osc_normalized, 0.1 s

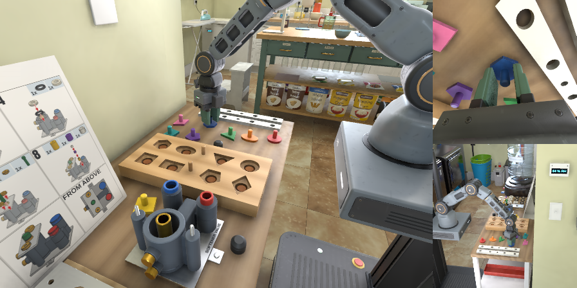R 575 -85 26, 0 0 -100, -50 -87 0, 27. Base. Camera 302 573 380, 30 -79 -54, -93 -36 2

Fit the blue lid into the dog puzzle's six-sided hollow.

[0.000, 0.000, 0.000, 0.000, 0.000, 0.000, 0.99, 0.000, 0.000, 0.000]
